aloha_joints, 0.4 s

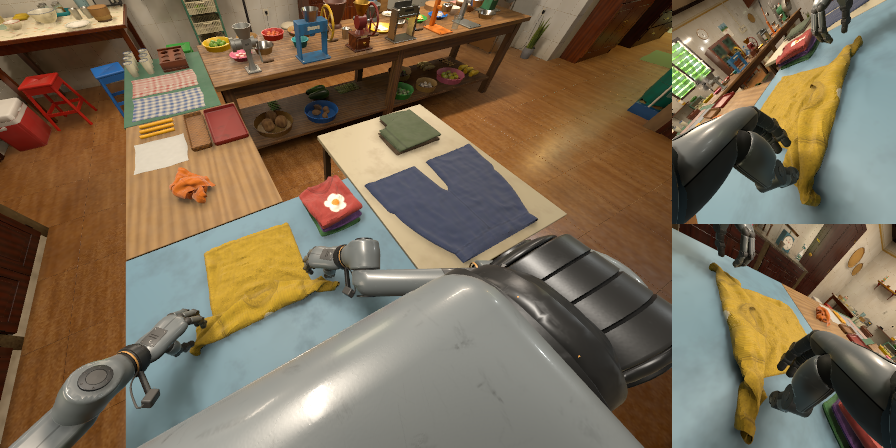R joints -7 53 -52 124 6 -36 27, 370 -106 79, 7 6 -100, 74 67 9, 32, tips 17 22 124, 26 71 125, 6 71 125, -15 71 121. L joints -16 75 -35 105 -70 13 115, 365 269 76, 6 -7 -100, -74 66 -9, 32, tips 17 -22 124, 26 -71 125, 6 -71 125, -15 -71 121. Torso joints 766. Base. Camera 113 -32 748, 49 -25 -83, -46 -89 0
[-0.271, 1.314, -0.610, 1.837, -1.215, 0.231, 2.009, 0.33, 0.017, -0.022, 0.124, 0.026, -0.071, 0.125, 0.006, -0.071, 0.125, -0.015, -0.071, 0.121, -0.116, 0.931, -0.913, 2.158, 0.105, -0.620, 0.469, 0.34, 0.017, 0.022, 0.124, 0.026, 0.071, 0.125, 0.006, 0.071, 0.125, -0.015, 0.071, 0.121, 0.766, 0.000, 0.000, 0.000]

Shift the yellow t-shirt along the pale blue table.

[-0.101, 1.324, -0.694, 1.888, -1.839, 0.226, 2.784, 0.34, 0.017, -0.023, 0.124, 0.025, -0.071, 0.125, 0.006, -0.071, 0.125, -0.014, -0.071, 0.121, -0.099, 0.756, -0.923, 2.109, -0.005, -0.752, 0.532, 0.34, 0.017, 0.022, 0.123, 0.025, 0.071, 0.125, 0.006, 0.072, 0.124, -0.015, 0.072, 0.121, 0.765, 0.000, 0.000, 0.000]
